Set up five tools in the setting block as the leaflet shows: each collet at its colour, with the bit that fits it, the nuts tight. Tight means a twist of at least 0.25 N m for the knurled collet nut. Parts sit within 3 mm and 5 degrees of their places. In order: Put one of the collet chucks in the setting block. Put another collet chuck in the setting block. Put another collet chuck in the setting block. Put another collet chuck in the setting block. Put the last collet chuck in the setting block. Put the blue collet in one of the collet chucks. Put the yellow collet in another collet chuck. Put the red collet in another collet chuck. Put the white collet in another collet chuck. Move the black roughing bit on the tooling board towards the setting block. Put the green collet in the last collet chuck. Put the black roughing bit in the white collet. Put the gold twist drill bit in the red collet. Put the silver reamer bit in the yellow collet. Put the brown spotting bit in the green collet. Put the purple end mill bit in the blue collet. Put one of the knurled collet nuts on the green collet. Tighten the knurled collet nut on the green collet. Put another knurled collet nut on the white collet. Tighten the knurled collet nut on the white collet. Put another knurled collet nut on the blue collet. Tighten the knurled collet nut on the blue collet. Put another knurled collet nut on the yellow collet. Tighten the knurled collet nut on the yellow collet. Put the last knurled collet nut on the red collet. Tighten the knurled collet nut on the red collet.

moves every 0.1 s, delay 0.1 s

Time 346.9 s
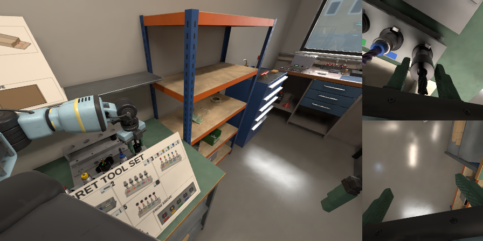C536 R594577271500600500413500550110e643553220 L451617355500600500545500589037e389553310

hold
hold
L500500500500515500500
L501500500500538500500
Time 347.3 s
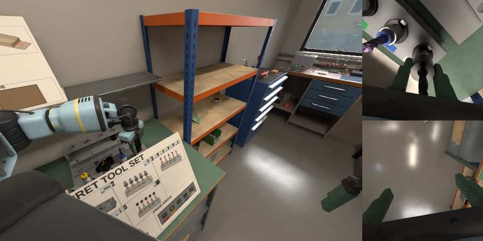C536 R594577271500600500413500550110e643553220 L451617355500600500530500595037e389553309

L501500500500553500500e501497501
L500500500500557500500
L500500500500557500500
L500500500500557500500
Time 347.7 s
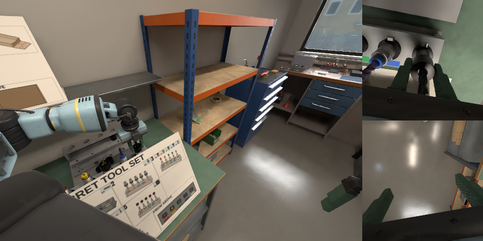C536 R594577271500600500413500550110e643553220 L451617355500600500584500554037e389552310

L500500500500558500500e500498500
L500500500500558500500
L500500500500557500500
L500500500500557500500
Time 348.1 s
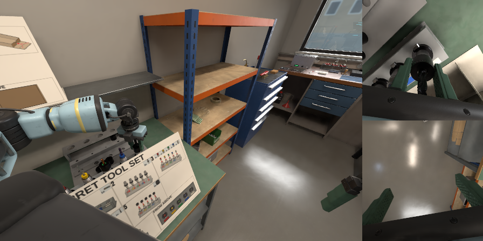C536 R594577271500600500413500550110e643553220 L451617355500600500595500470037e389552310

L500500500500557500500e500497500
L500500500500557500500
L500500500500557500500
L500500500500558500500
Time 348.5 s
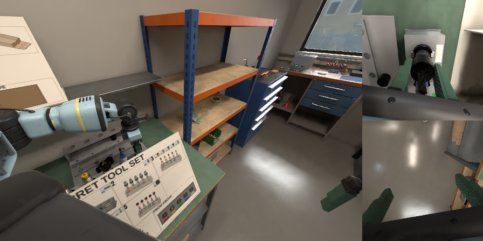C536 R594577271500600500413500550110e643553220 L451618355500600500530500404037e389552310

L500500500500558500500
L500500500500557500500e500497500
L500500500500557500500
L500500500500557500500
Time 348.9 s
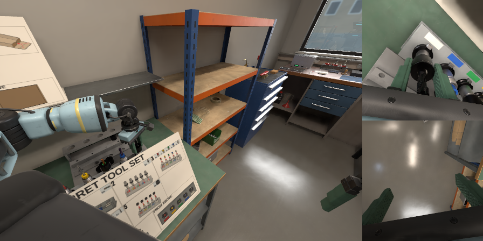C536 R594577271500600500413500550110e643553220 L451618355500600500455500410037e389552310

L500500501500557500500
L500500501500557500500
L500500501500558500500e500497500
L500500501500558500500
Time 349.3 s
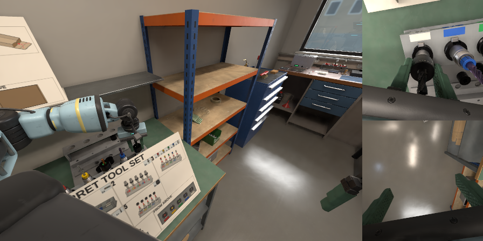C536 R594577271499600500413500550110e643553220 L451618355500600500403500476037e389552310

L500500501500557500500
L500500501500557500500
L500500500500542500500
L500500500500519500500
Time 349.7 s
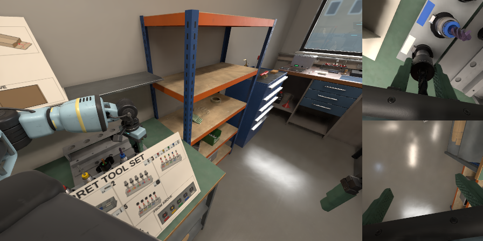C536 R594577271500600500413500550110e643553220 L451618355500600500419500559037e389552310

hold
hold
L500500501500500500510
hold
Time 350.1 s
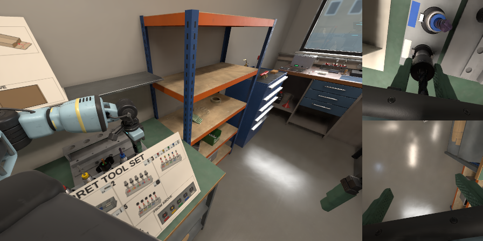C536 R594577271500600500413500550110e643553220 L451618355500600500430500571037e389552310

hold
hold
L500500499500494500500
L500500499500474500500e499497500
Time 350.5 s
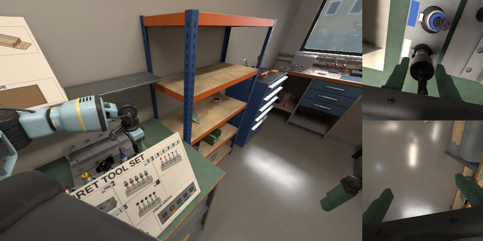C536 R594577271500600500413500550110e643553220 L451618355500600500430500571047e389552310

L500500500500455500500
L500500500500447500500
L500500500500446500500
L500500500500445500500
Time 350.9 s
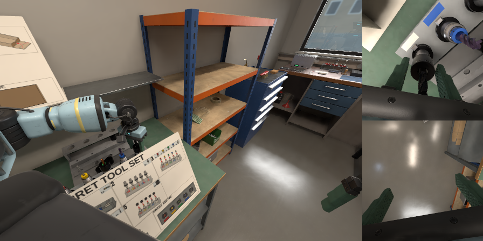C536 R594577271500600500413500550110e643553220 L451617355500600500402500522047e389551310

L500500500500445500500e500498500
L500500500500445500500
L501500500500445500500
L500500500500445500500
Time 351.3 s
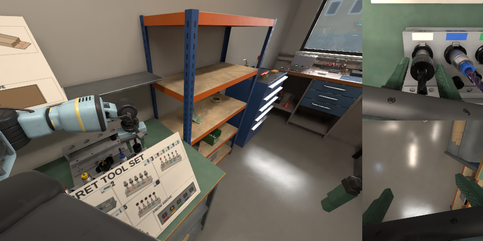C536 R594577271500600500413500550110e643553220 L451618355500600500418500443047e389551310

L500500500500445500500
L500500500500445500500e500498500
L500500500500446500500
L500500500500446500500
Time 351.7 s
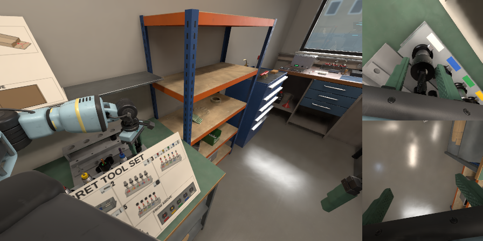C536 R594577271500600500413500550110e643553220 L451618355500600500487500401047e389552310

L500501500500445500500
L500500500500445500500
L500500500500445500500e500498500
L500500500500445500500
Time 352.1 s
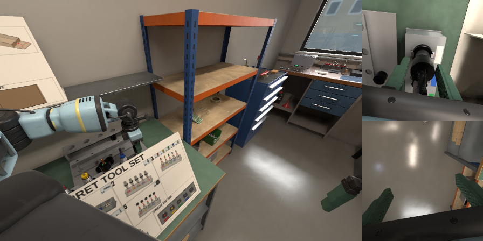C536 R594577271499600500413500550110e643553220 L451618355500600500564500423047e389553310

L500499500500445500500
L500500500500445500500
L500500500500445500500
L500500500500445500500e501499501
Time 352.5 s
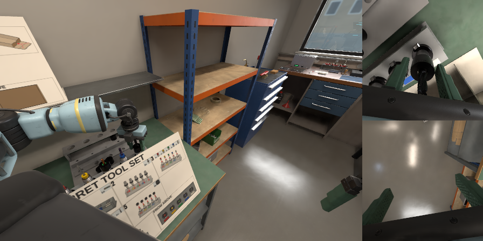C536 R594577271499600500413500550110e643553220 L451618355500600500600500496047e389553310

L500500500500451500460
L500500500500471500460
L500500500500490500460
L500500500500499500490
